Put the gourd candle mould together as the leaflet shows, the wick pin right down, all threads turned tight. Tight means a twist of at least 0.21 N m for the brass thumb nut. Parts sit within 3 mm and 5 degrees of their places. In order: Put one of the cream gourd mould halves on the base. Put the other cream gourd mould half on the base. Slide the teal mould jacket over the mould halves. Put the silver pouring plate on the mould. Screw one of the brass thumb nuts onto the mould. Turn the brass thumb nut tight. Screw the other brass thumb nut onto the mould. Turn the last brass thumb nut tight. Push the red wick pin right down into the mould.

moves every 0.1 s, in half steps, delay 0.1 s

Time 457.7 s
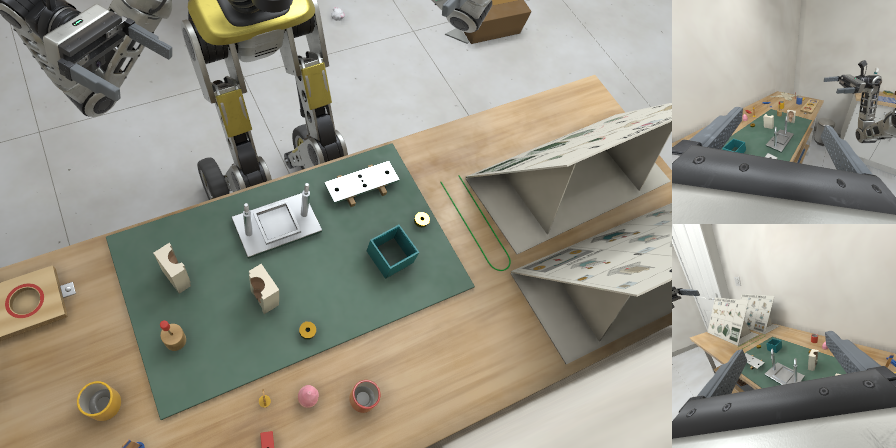C563 R444664392588507452454482413110e397730436 L546656434437507422424518563110e596717503

hold
B502500495
B505500482
B511500464
R498500500 L498500498 B516499449
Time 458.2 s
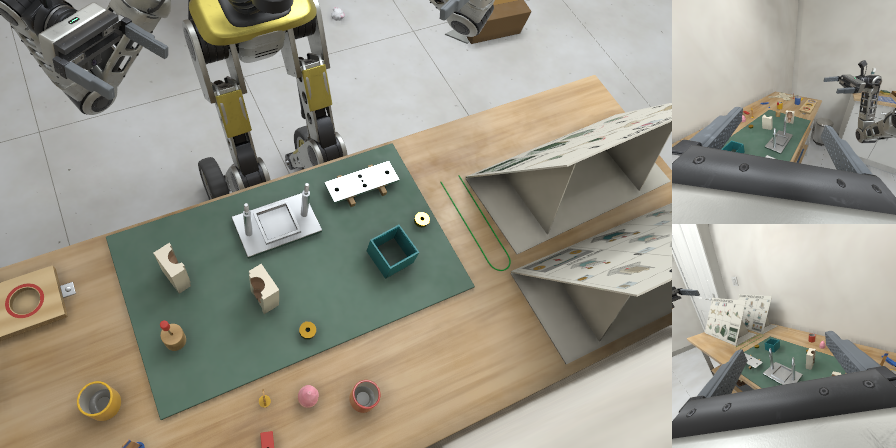C563 R440664393585507448450482415110e394730439 L543656429434507426428518566110e597717495

B519499439
L498500498 B520499434
R498500500 B520499434
B518499440
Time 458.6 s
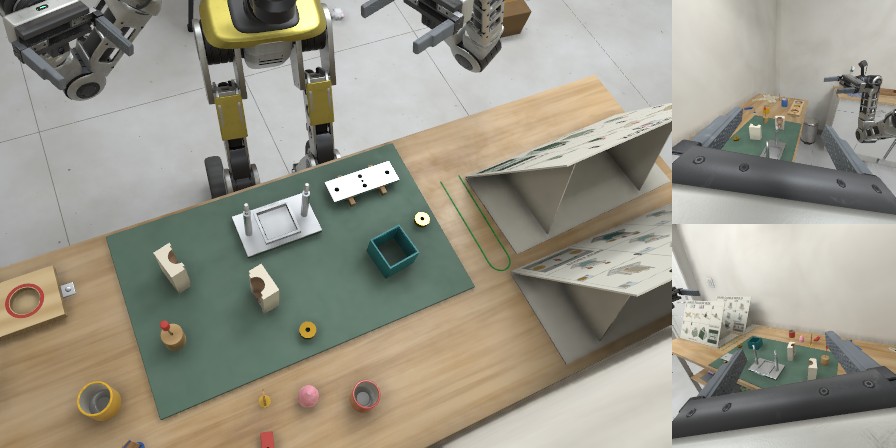C563 R423664395574507433435482427110e387730449 L532656411421507440442518579110e597717465

B514499452
R502500502 B509499468
L502500502 B504500486
R502500500
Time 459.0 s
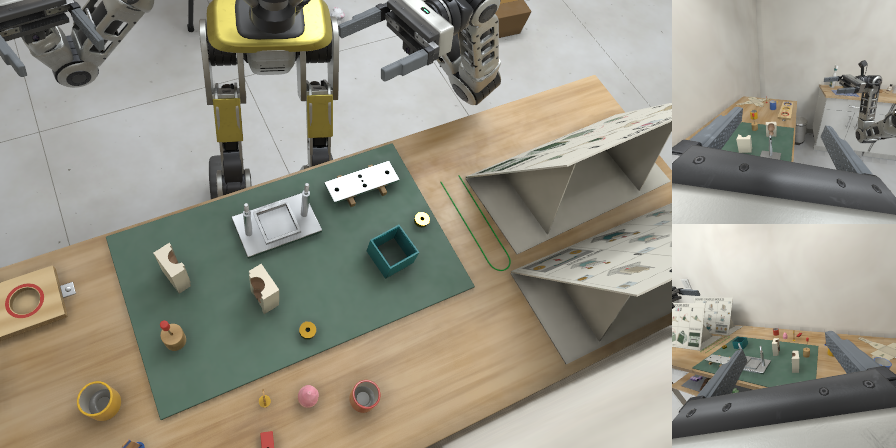C563 R413664397566507425427482434110e384730455 L523656402415507448450518585110e594717449

hold
hold
L500500500
hold
hold
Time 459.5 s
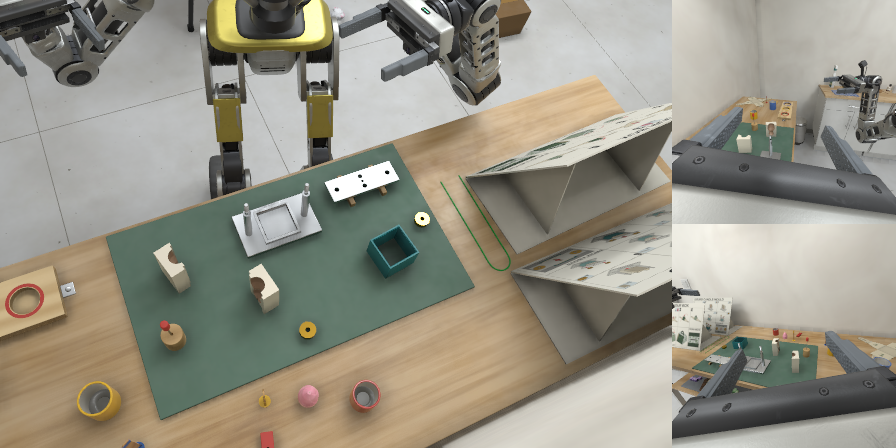C563 R414664397566507426427482433110e384730454 L524656402415507448450518585110e594717450

hold
E507501
E529503
E557506
E576508
E574508
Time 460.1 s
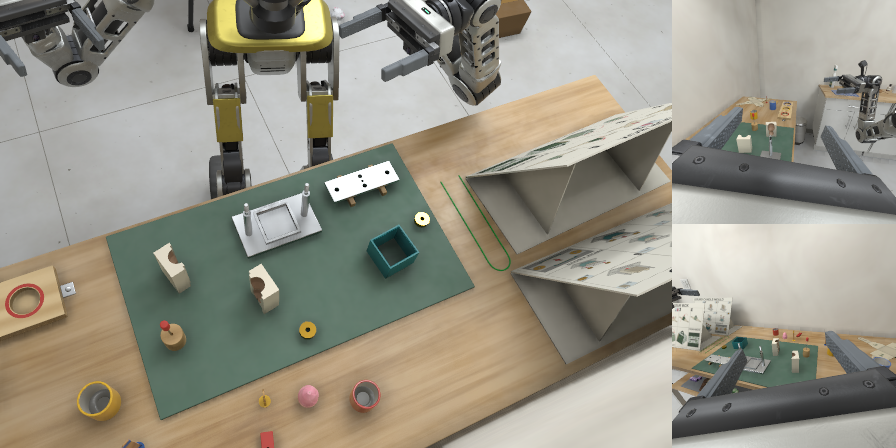C563 R414664397566507426427482433110e384730454 L524656402415507448450518585110e594717450

E552505
hold
hold
hold
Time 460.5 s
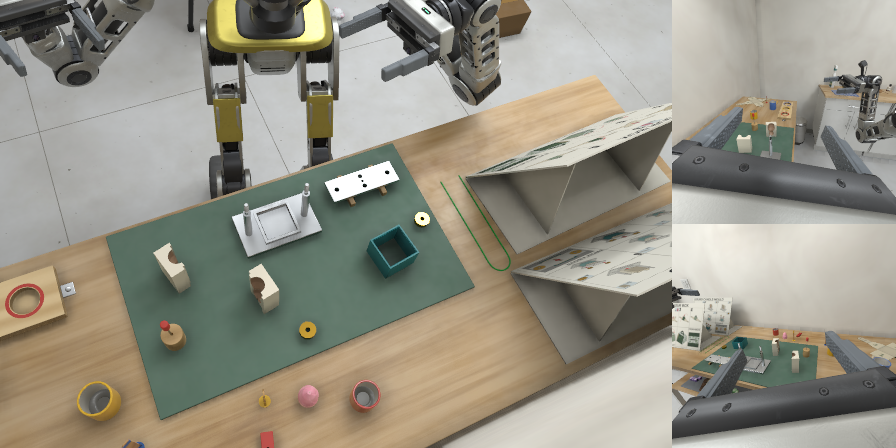C563 R414664397566507426427482433110e384730454 L524656402415507448450518585110e594717450

hold
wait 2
R501502494502502500474 L502504496502498498500
R500502486504506500500 L507508491505494495500
R498506464508514503500 L520522480514484488500
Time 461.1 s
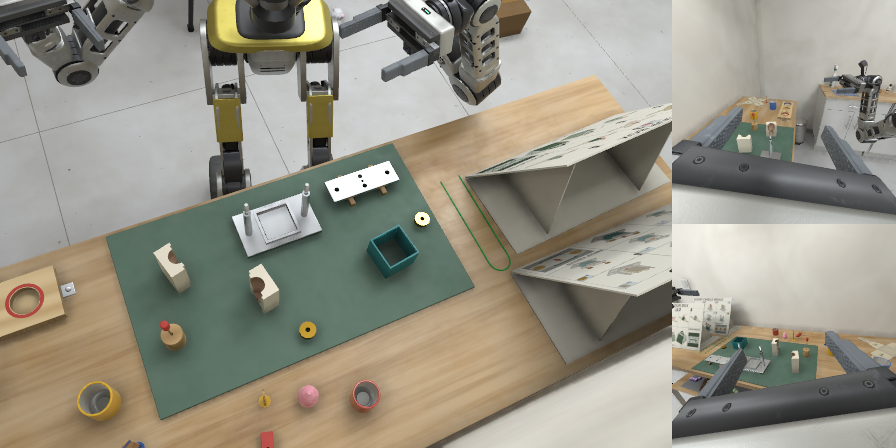C563 R414665396566508425427483434093e384730455 L524656402416509447449518584110e595716450

R499512439511524505500 L532538470525474479500
R500518417517534508500 L541554463536464470500
R499522405521540509500 L545566463542458467500
R505526406523544507500 L544576473546454469500
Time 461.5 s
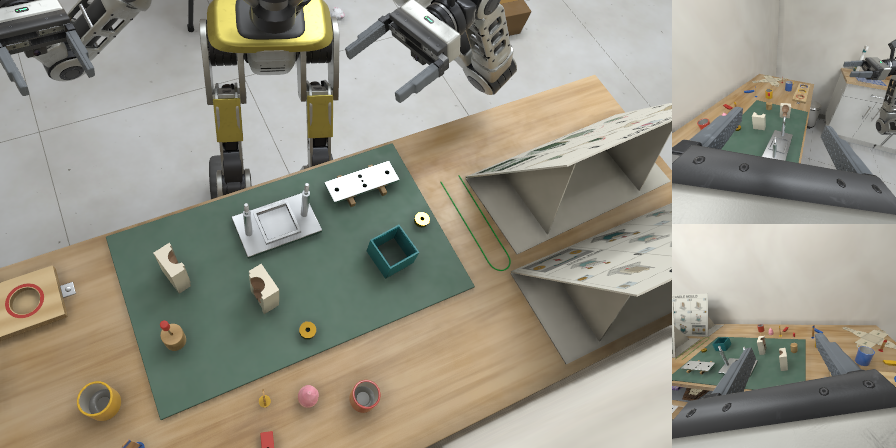C563 R414667382549519415416485448084e376722454 L531665395432534435435512575110e604705452

R514528415524542505500 L540580483548454471500e514448484
R519526442518534504500 L531566494539462478500
R522524466514528502500 L520548500530474487500
R527522479512522501500 L515540506525480491500
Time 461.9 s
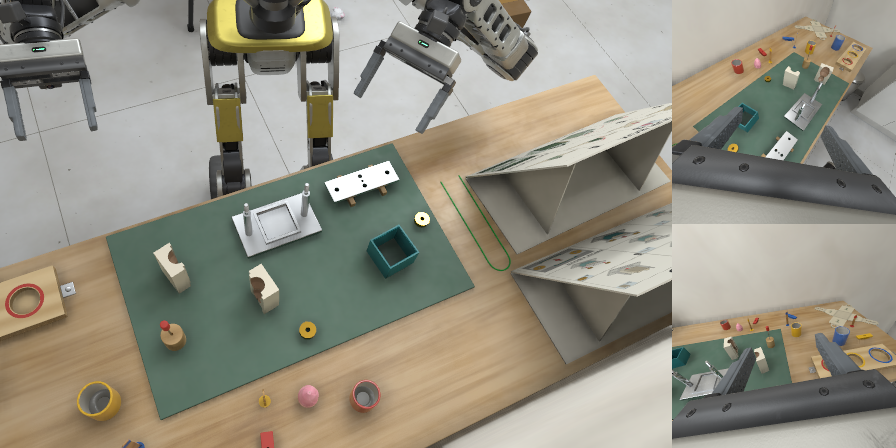C563 R417673367524534409405488470084e367706450 L539680392461564434417505555110e605697450

R529520479512520501500e463392490 L513540506523480491500
R524522483510518499500e471388492 L512534503519482492500
R517520490508516499500e490430481 L507524505515488496500e499490494
R515516492508514499500e508484463 L505518505510492497500e504488500
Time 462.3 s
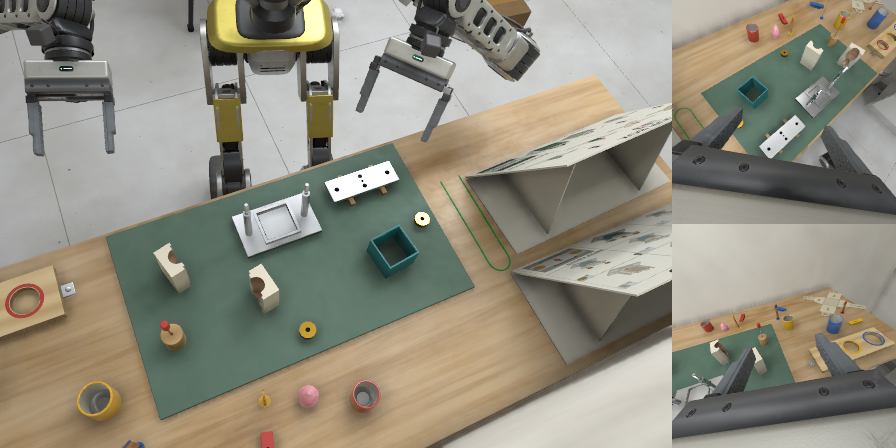C563 R422678363511541409402490484084e362687446 L542688393473576441410502543110e605695447

R517516492508512499500e522518448 L506516503510492497500e506488501
R519516492508510499500e529532443 L506514503508492497500e504490500
R519516492506510499500e533528445 L506514503508492499500e502490502
R517516492506512499500e532518449 L503516504508492499500e502490502
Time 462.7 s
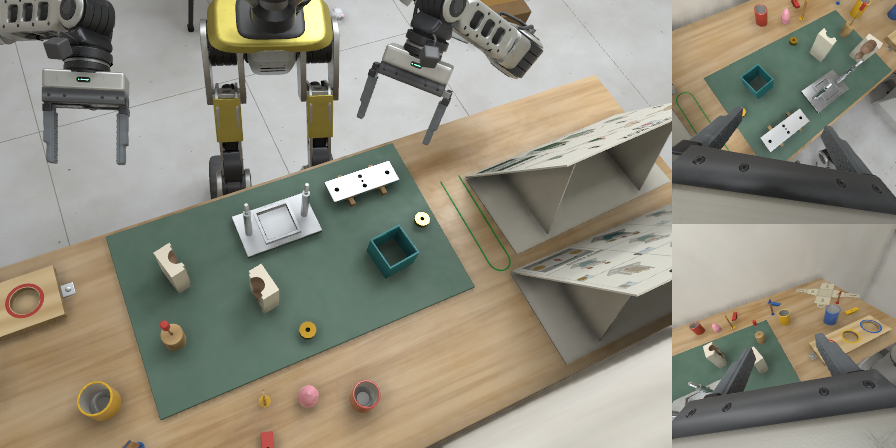C563 R426681361503546411401491492084e367691435 L543691394478581445408501538110e606692448

R517516492508512501500e530512451 L505516505510494497500e502490500
R528530485514524498500e551508428 L503514504508494497500e502490498
R545550477523540493500e581502399 L504512502508494499500e504488502
R552560472527552489500e597490395 L504510500e503490504
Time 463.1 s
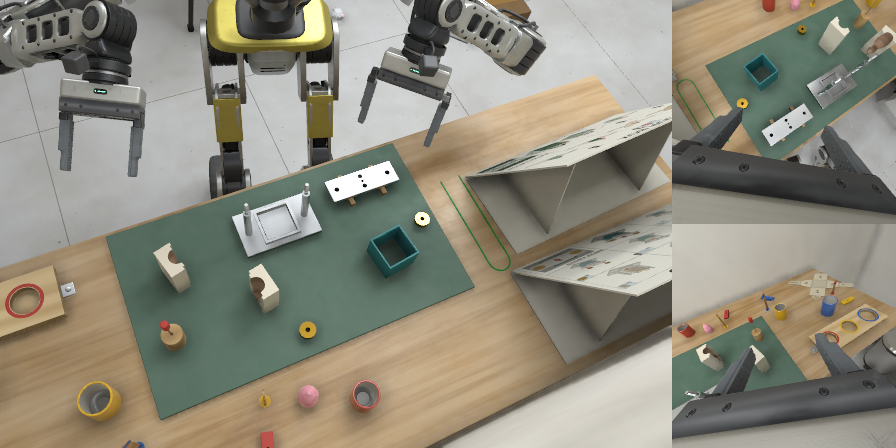C563 R431687358491553416400493507084e379693419 L544694395483584449406501533110e606690448

R549562474530556487500e589464412 L502504500502498500500
R546562471530556485500e575436430
R547560461526558481500e578436441
R548560453525558479500e582460451
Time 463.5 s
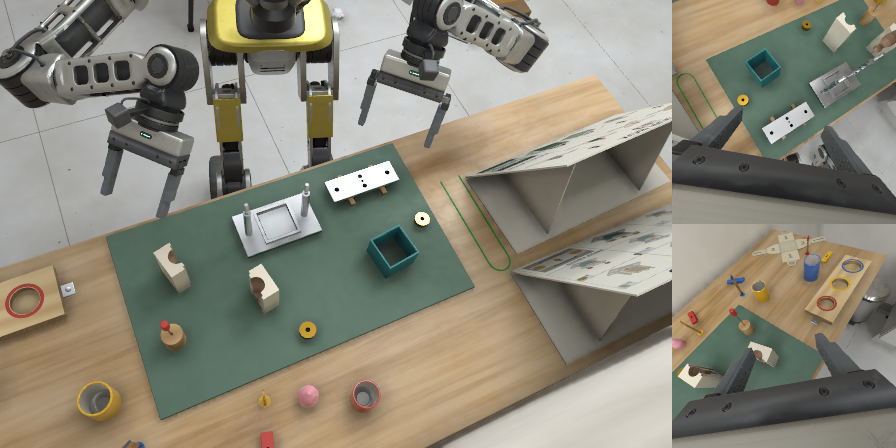C563 R441700352466571439411497545084e397683403 L544695395483585450405500532110e607690448

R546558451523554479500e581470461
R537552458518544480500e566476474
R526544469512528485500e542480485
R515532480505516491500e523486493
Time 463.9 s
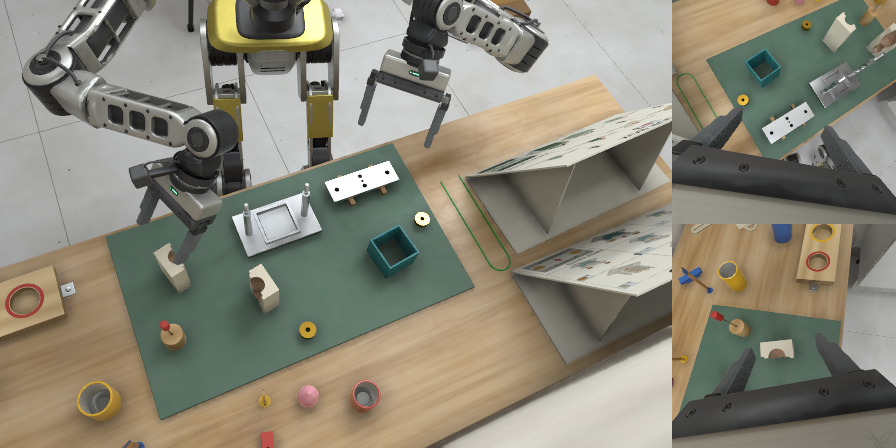C563 R450711342459584464433499574084e411677397 L544695395483585450405500532110e607690448

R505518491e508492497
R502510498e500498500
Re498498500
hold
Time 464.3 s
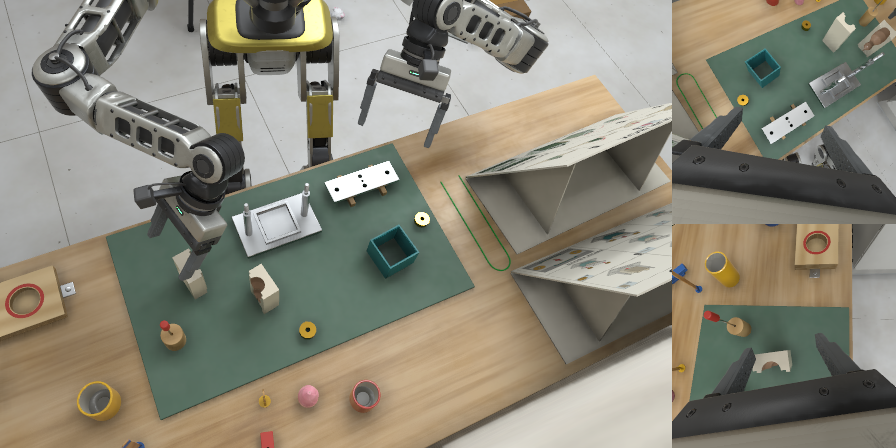C563 R451715341460585467436500577084e413676396 L544695395483585450405500532110e607689448

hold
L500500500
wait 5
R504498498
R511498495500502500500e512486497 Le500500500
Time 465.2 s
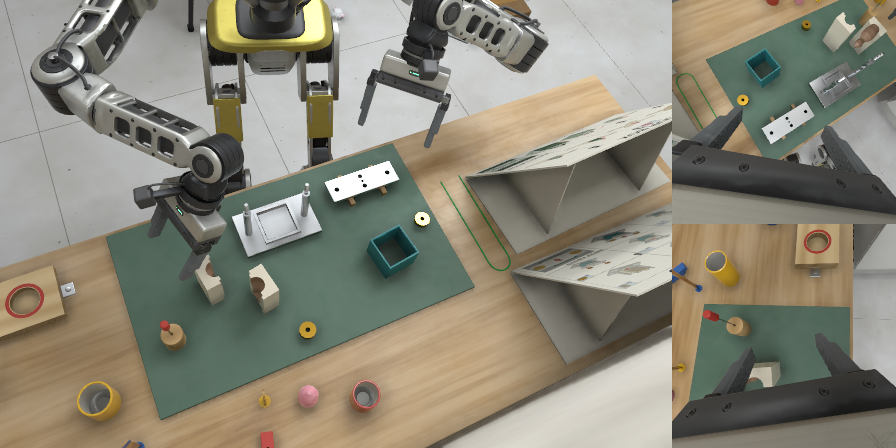C563 R451715341460585467436500577084e413676396 L544695395483585450405500532110e607690448

R529494491500506500500e535468492
R548488488500510502500e560466489
R562488485498510502500e576474489
R562492485498510502500
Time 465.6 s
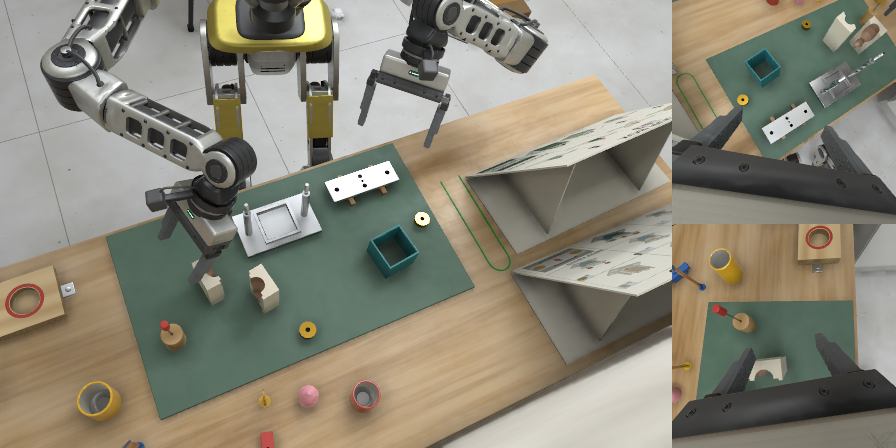C563 R459713338458585469440499580084e424669394 L544695395483585450405500532110e607690448

R546502487498508500500
R527508491500506500500
R511510495
R502508496
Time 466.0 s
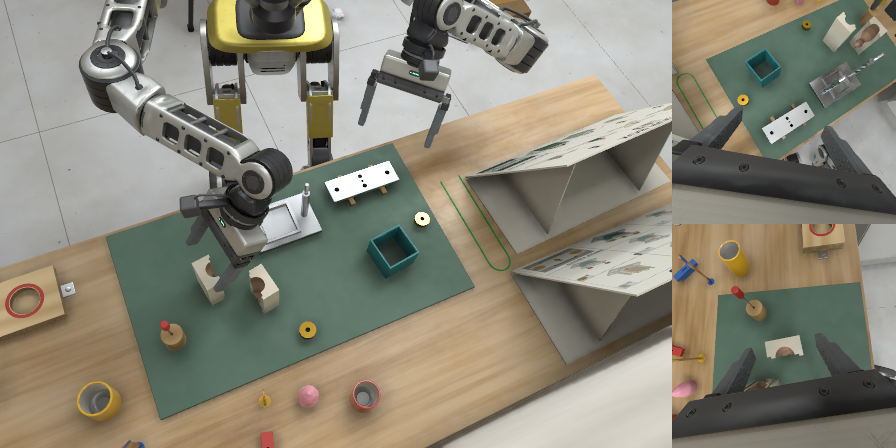C563 R467714336455585471445499583084e433670394 L544695395483585450405500532110e607690448

hold
hold
hold
R500504500
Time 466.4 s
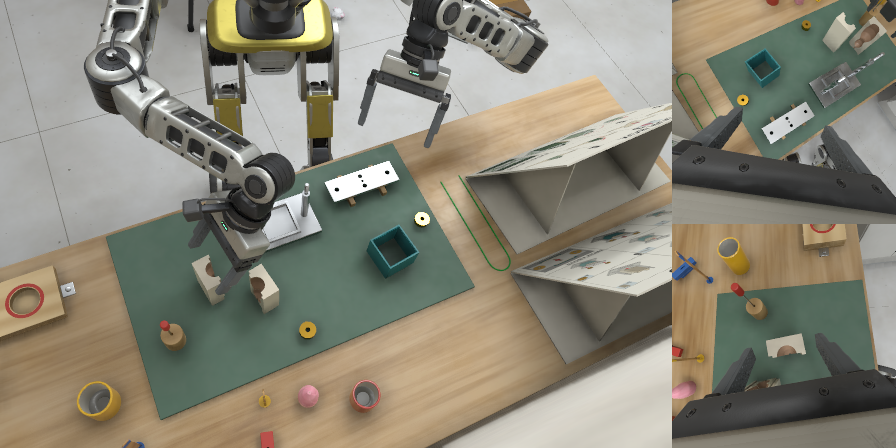C563 R468714336456585471445500583084e433670394 L544695395483585450405500532110e607690448

R498510500
R494522497498500500500
R493532495
R495536495
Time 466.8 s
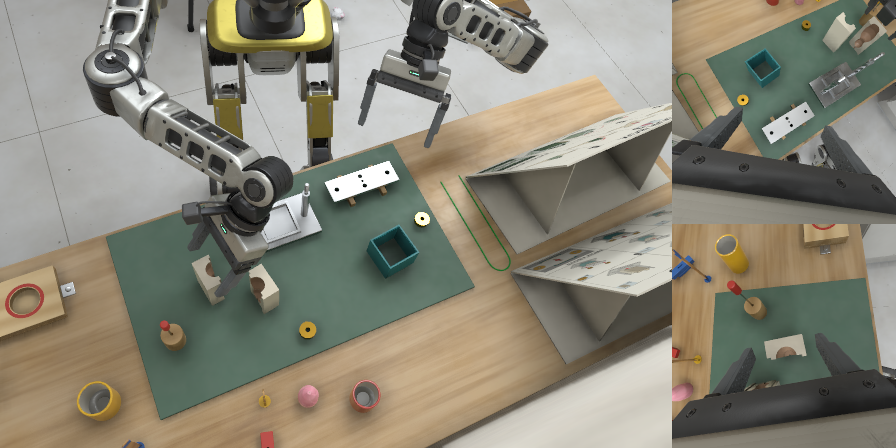C563 R467719335456584470444500583084e432672394 L544695395483585450405500532110e607690448

R495534495
R494524497
R496512498
hold
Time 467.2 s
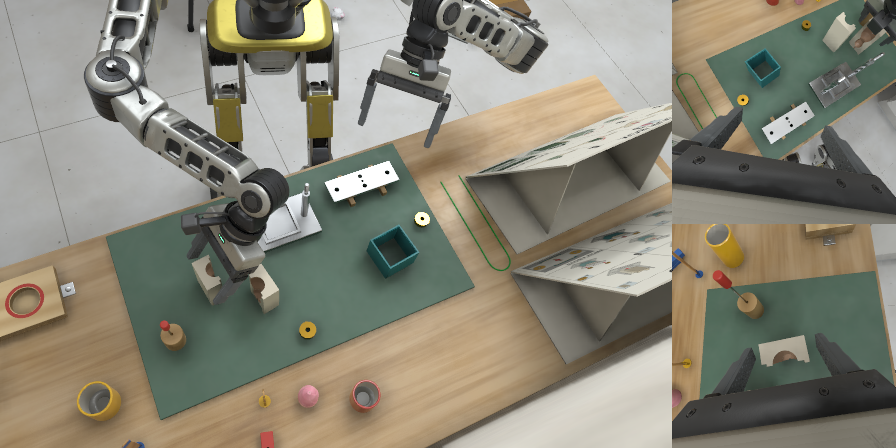C563 R466724335456584470445501583084e432675394 L544695395483585450405500532110e607690448

hold
R500500500500502500460
R500500500500502500460
R502500500500500500460
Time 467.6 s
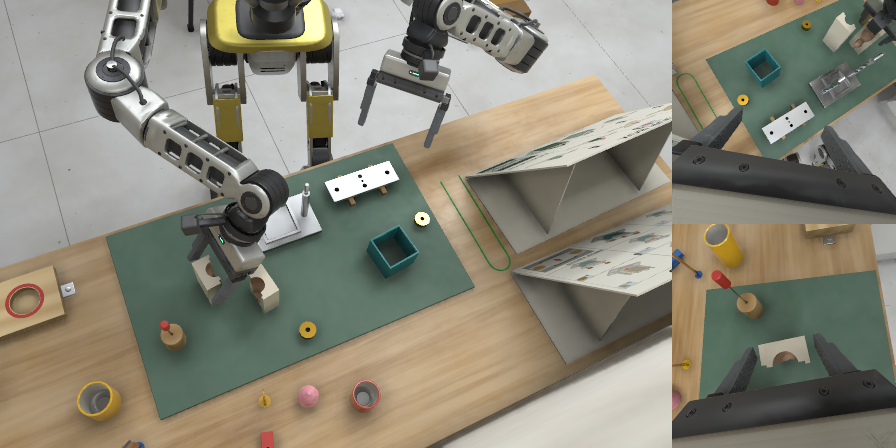C563 R466724335455584470445500584055e432675394 L544695395483585450405500532110e607690448

R502500500500498500460
R502500500500498500490
R500500502500500500490
R500500502500500500490
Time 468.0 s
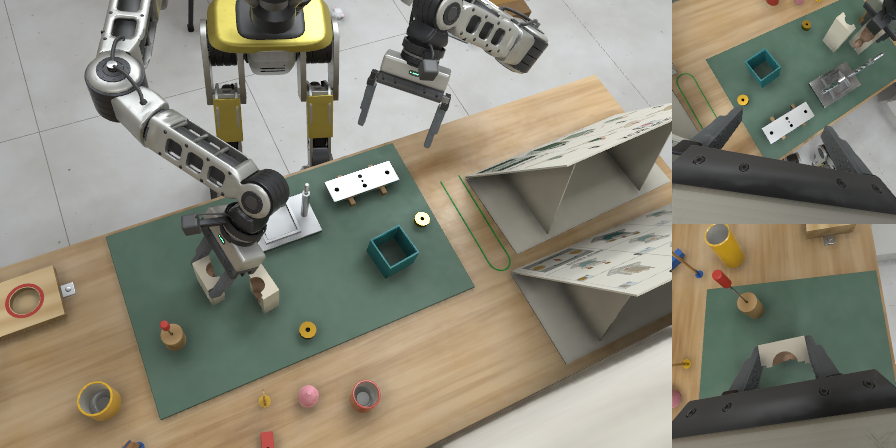C563 R466724335455584470445501583056e432675394 L544695395483585450405500532110e607690448

R500500500
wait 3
R500496500
R500488500
R503468504500494500500
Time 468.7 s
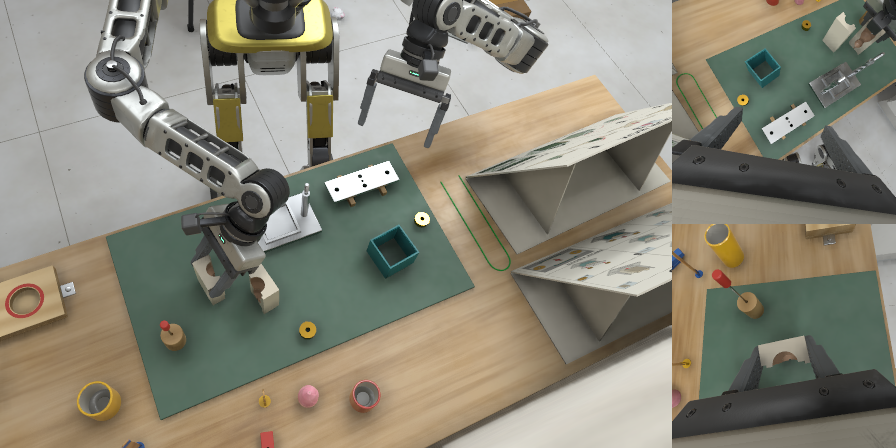C563 R466723335455584470445500583056e432674394 L544695395483585450405500532110e607690448

R509450509500486500500
R520430518500474500500
R531420528500460500500
R538418535500450500500
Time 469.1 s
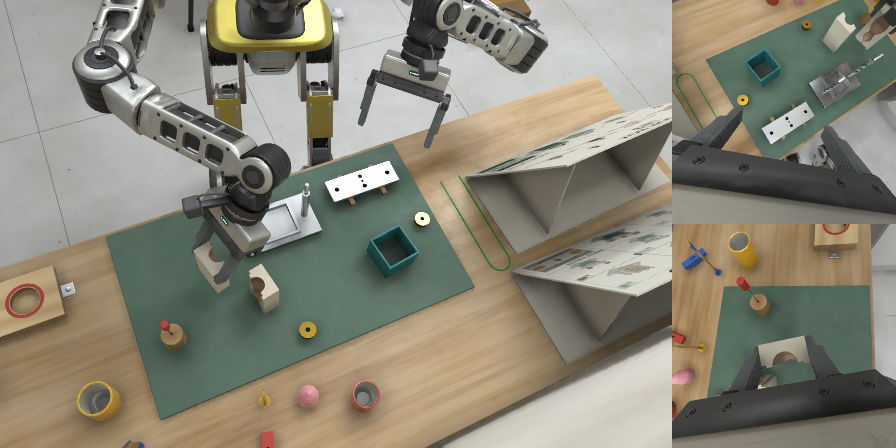C563 R470709338462584462430501571056e428667394 L544695395483585450405500532110e607690448

R540424537500444500500
R544432539500440500500
R545440542500438500500
R547450546502440502500
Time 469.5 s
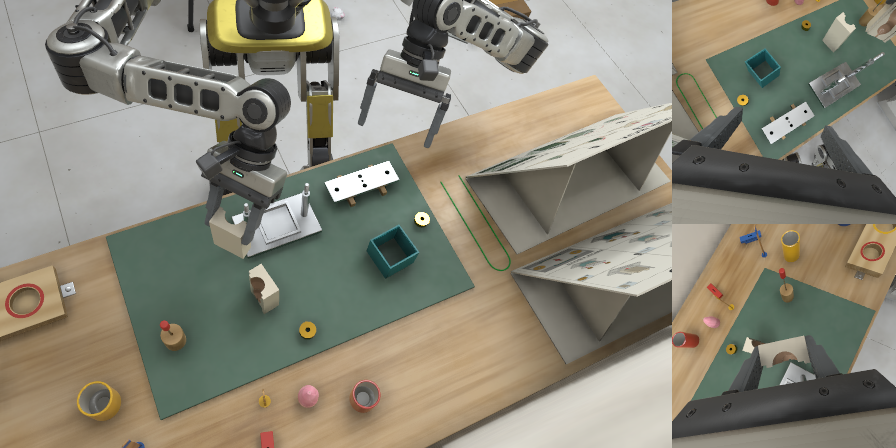C563 R479695347482584449406501535056e421660396 L544695395483585450405500532110e607690448

R547462546500440500500
R547474546500438500500
R545484546500440500500
R545498544500442500500
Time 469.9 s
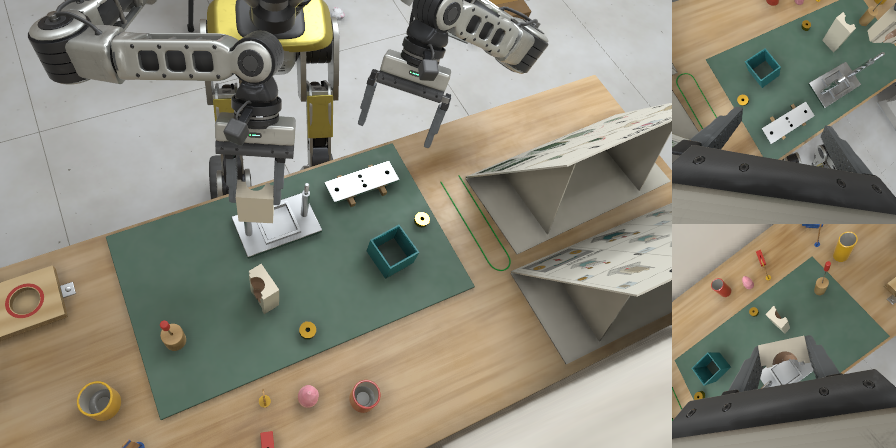C563 R489688357505584446400500490056e417658397 L544695395483585450405500532110e607690448

R541514541502448500500
R530536532502460500500
R520556520500474500500
R509576511500486500500
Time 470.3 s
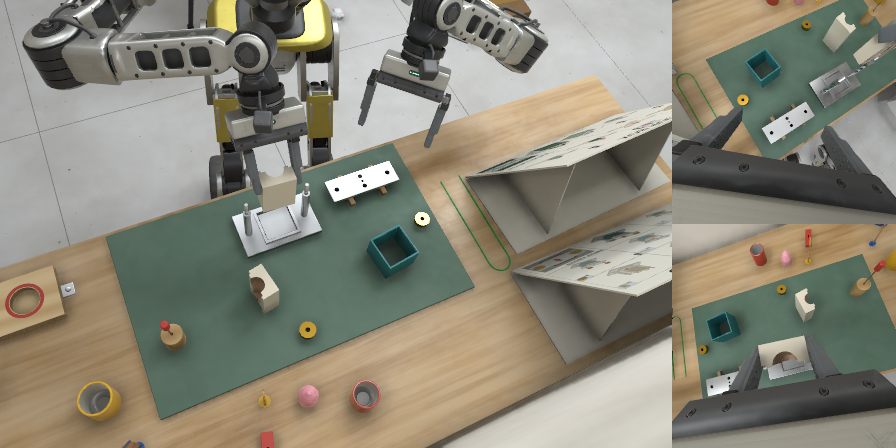C563 R496695364521584451408500461056e414664397 L544695395483585450405500532110e607690448

R503586504
R500580500
R500568500
R500550500
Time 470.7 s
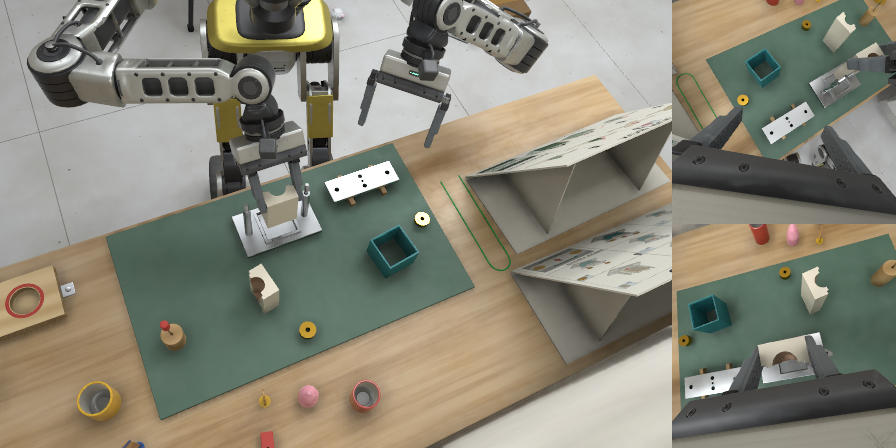C563 R496712364522585451409500458056e413673396 L544695395483585450405500532110e607690448

R500534500
R500520500
R500510500
hold
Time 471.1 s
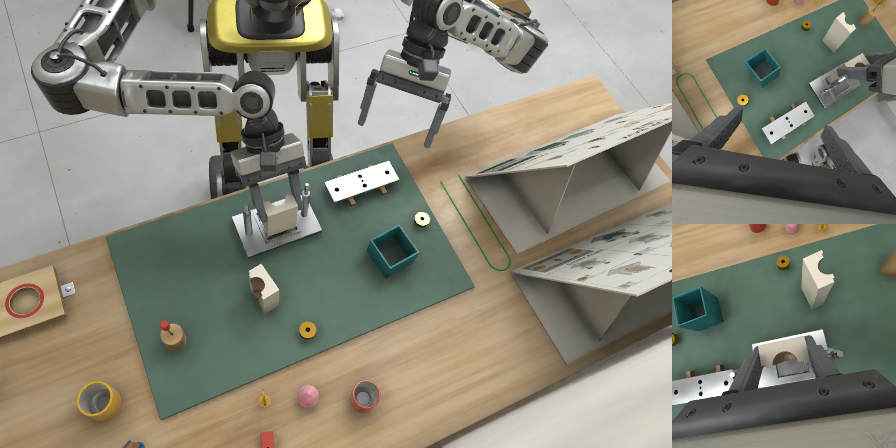C563 R497717364522585451409500459056e413675396 L544695395483585450405500532110e607690448

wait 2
R500500500
R500504500
R500506498
R500508498
R500508500
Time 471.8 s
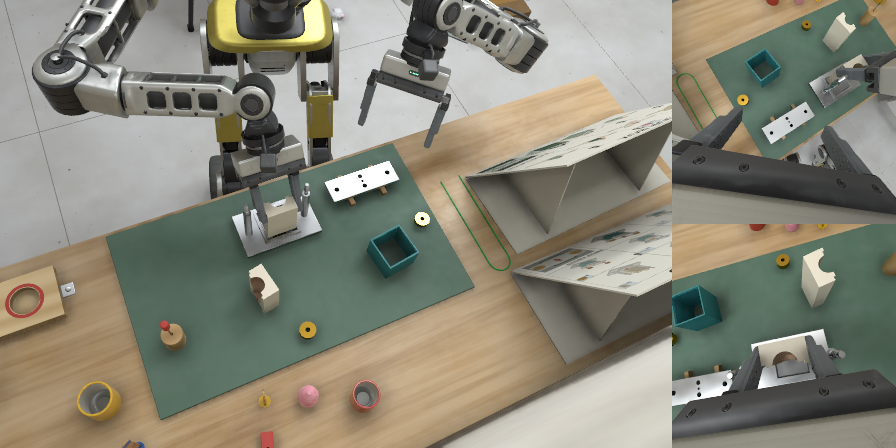C563 R497718364522585451409500459056e413676396 L544695395483585450405500532110e607690448

R500510502
R500510500
R500510500
R500506500
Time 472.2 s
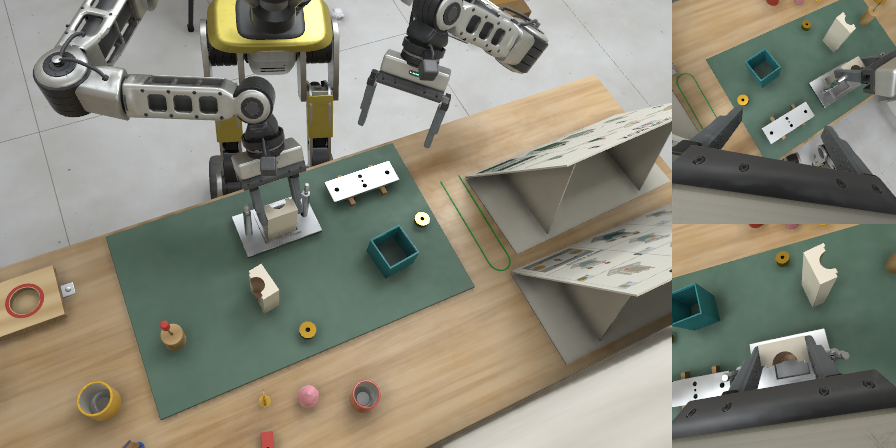C563 R497721364522584451409500459056e413677396 L544695395483585450405500532110e607690448

hold
hold
R500502500502500500510
R500502500502500500508
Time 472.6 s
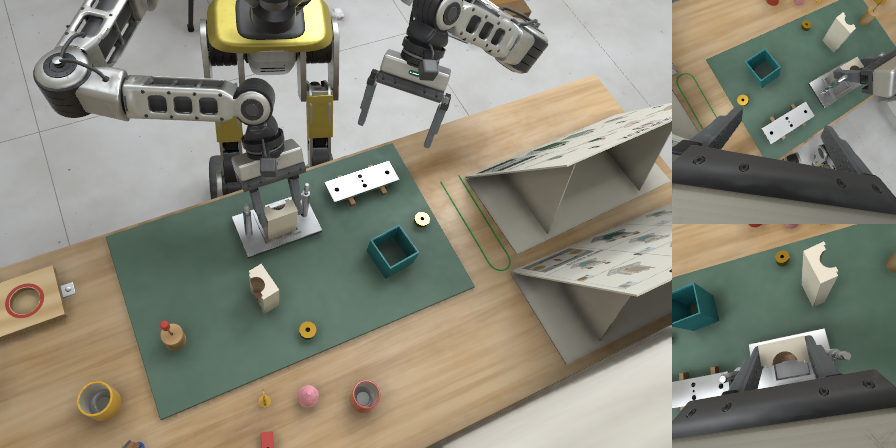C563 R497721364522585452409500459066e413677396 L544695395483585450405500532110e607690448

hold
R500500500
R500498500 L498500498500502500474
R500492502 L495502493
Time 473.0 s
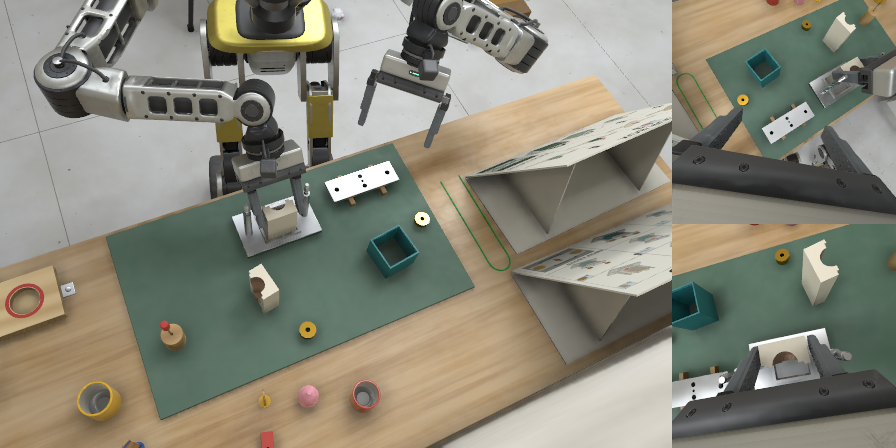C563 R497721364522585452409500459064e413677396 L544695395483585450405500532093e607690448

R498476504e498480500 L484506482500506500500
R497454506 L468508464498510500500
R495432505 L452514444498516500500
R494416503500498500500 L440518428498520502500
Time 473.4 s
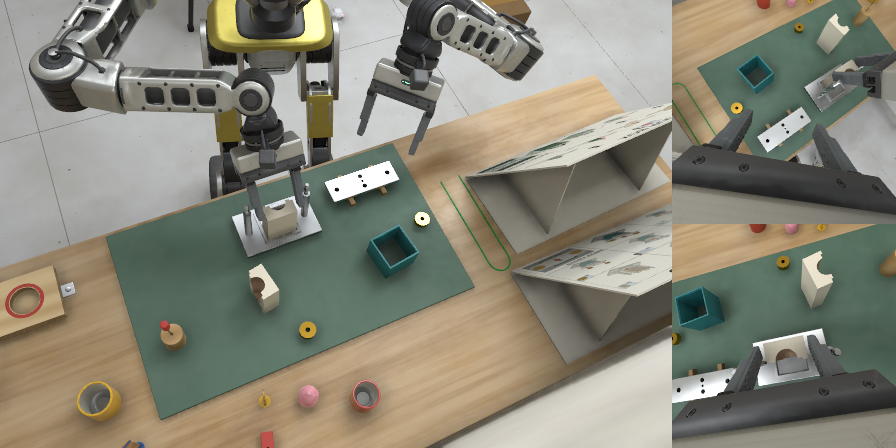C563 R496712365522585452409500459064e412672396 L538697387480585451408500539084e602692441

R484416498500494500500 L433520421498524502500
R469430490500488500500 L429520419498524502500
R448452482500480500500 L429520417496524502500
R426476475500470500500 L429520417496524502500
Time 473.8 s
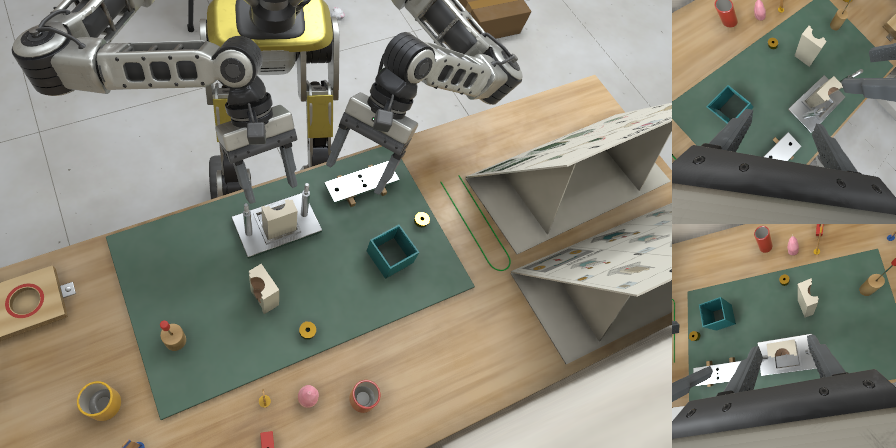C563 R489697363526585454413500451064e405666399 L523702370470584455416500554084e590694429

R413490471500464500500 L429520417496524502500
R407496471500462500500 L429520419496524502500
R405498471500462500500 L431520419498524504500
R405498471500460502500 L431520417498524504500
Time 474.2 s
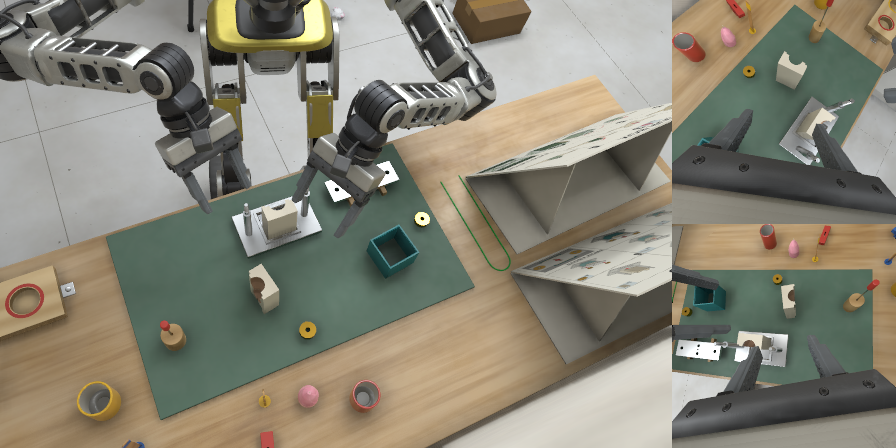C563 R470696357538585463429501429064e388671408 L508706353461583459427500569084e576694419

R405498469500460502500 L431522419496524503500
R405498471500462502500 L434522426496522503500
R413498473500464500500 L447524439498516502500
R426498477500470500500 L463524457498512502500
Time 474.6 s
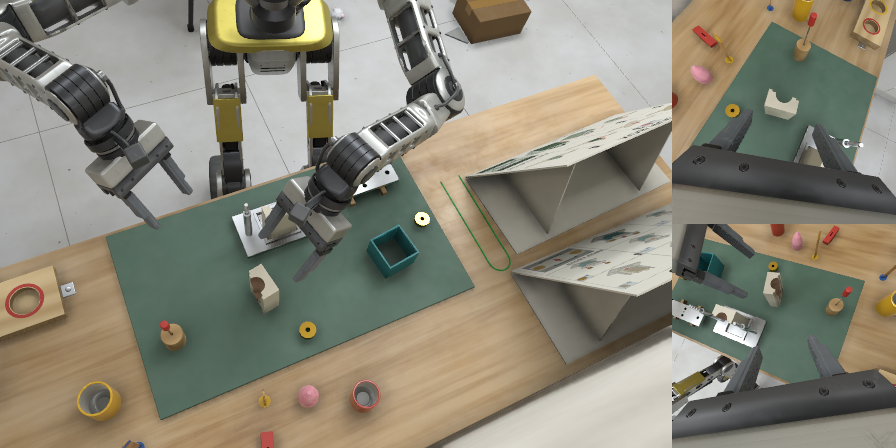C563 R450695351546585475452501413064e380673415 L495711337454582465439500579084e559691412

R448498484500478502500 L479520473
R471500490500486502500 L491514489
R486500496 L498506498
L500502500500500500500
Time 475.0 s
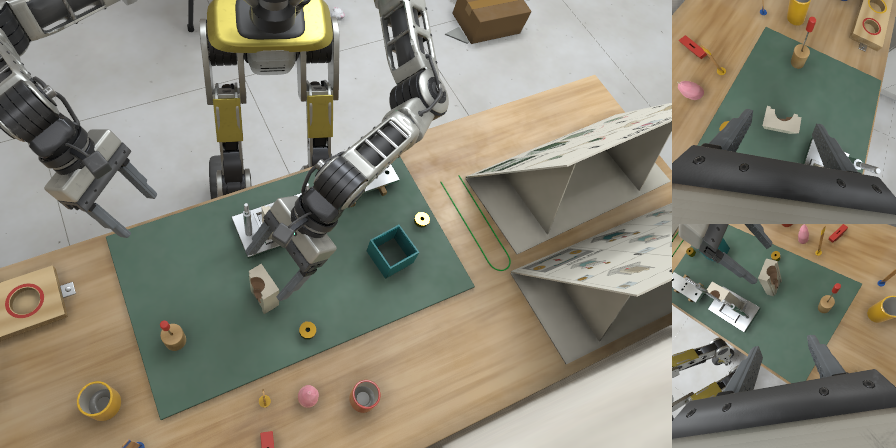C563 R442695349549585480462501408064e379674416 L492714334453581466441500581084e555691411

hold
hold
L500504498
L498510498
L496522498
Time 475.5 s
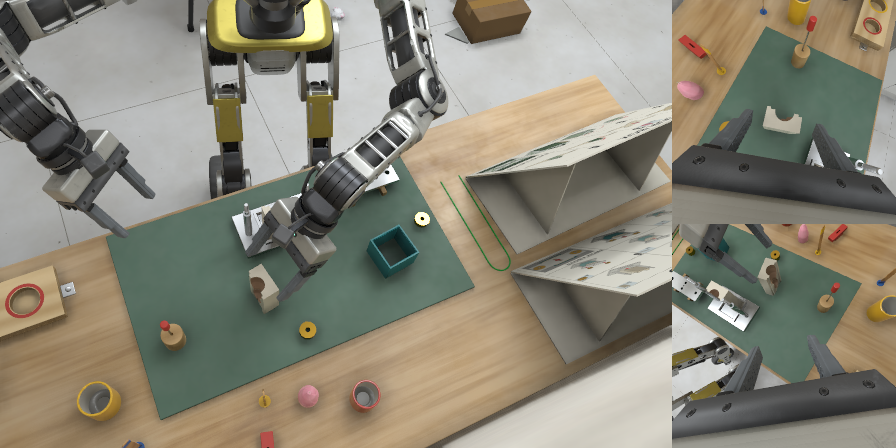C563 R442695349548585480462500408064e379674416 L492715334453581466441500581084e555691411

L497532496500502500500
L497536496
L495532495
L496522498
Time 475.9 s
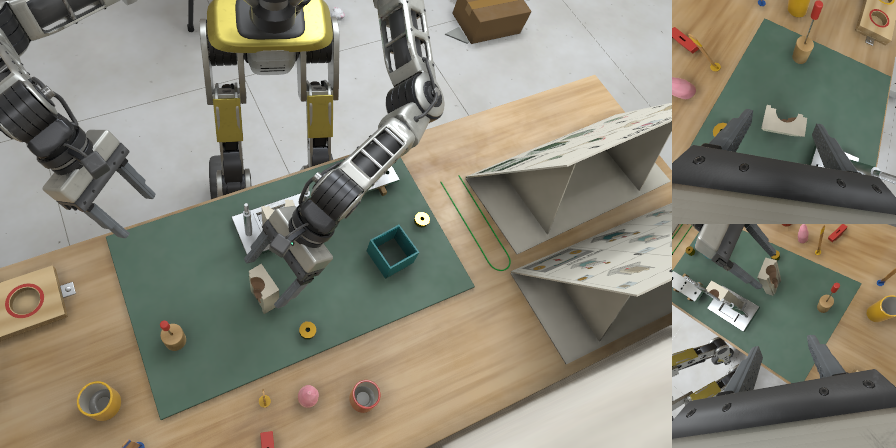C563 R442695349548585480462500408064e379674416 L491722333452581466442500581084e554694411

L498512498
hold
hold
L500500500500500500460
